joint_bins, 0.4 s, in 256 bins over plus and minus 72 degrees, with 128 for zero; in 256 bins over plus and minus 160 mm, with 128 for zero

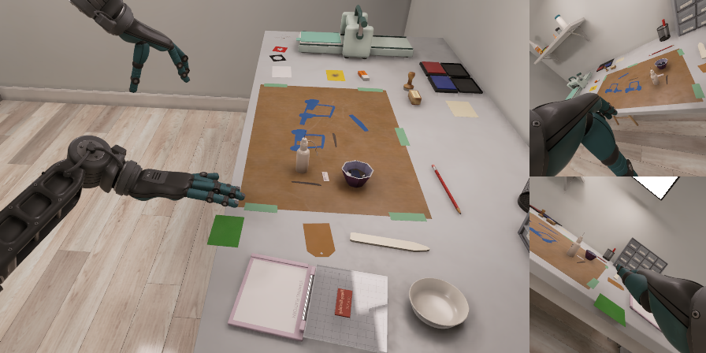R joints -17 28 -28 126 -47 -78 77, 419 -269 782, 38 -26 -89, 73 -51 46, 28, tips 56 104 74, 26 141 100, 4 153 102, -18 145 97. L joints 74 26 -82 119 40 -97 87, 459 -4 947, 0 0 -100, -100 0 0, 96, tips 15 12 123, 21 -106 124, 4 -106 125, -13 -107 122. Torso joints 392. Base. Camera 211 -848 1336, 42 68 -60, 86 -51 2

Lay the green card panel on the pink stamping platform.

128 129 127 127 121 129 131 74 128 128 128 128 128 128 128 128 128 128 128 128 128 128 128 128 128 128 128 255 128 128 128 128 128 128 128 128 128 128 128 128 128 128 128 128
